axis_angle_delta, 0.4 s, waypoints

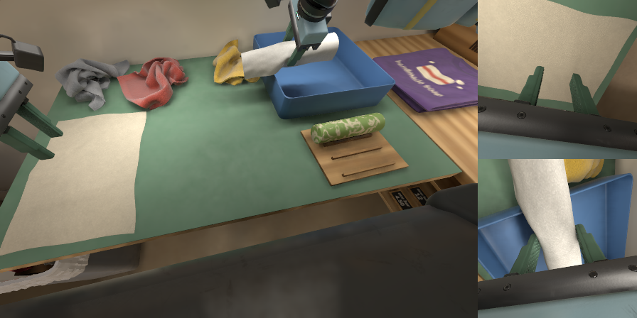R 670 -250 140, 45 -1 -89, 89 -2 46, 52. L 475 278 135, 1 1 -100, -100 1 -1, 40. Base. Head -12 58. Camera 214 -14 388, 52 -11 -85, -21 -98 0

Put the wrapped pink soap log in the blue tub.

right position: 0.0 0.0 0.1; rotation: 0.19 -0.98 0.03 0.1; gripper: 4.8
left position: 0.0 0.0 0.0
base: 0.4 -0.6 0.0
head: 0.1 -0.1
